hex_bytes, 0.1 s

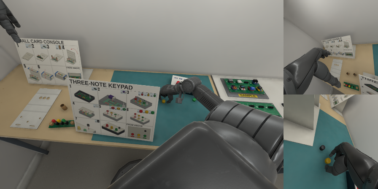R 143 621 431, 0 100 1, -85 -1 52, 20, tips 15 22 124, 15 71 125, 6 44 74, -10 40 66, -21 39 59. L -400 177 388, 0 100 0, 57 0 -82, 96, tips 15 12 123, 21 -106 124, 4 -106 125, -13 -107 122, -28 -104 102. Base. Head -35 52. Camera 644, 0 79 61, 100 0 0

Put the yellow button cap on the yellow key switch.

803801819800800800D688018198008017EE800800800800800800800800800800800800800800800800000800800800800800800800800800800800800800800800800800800800800
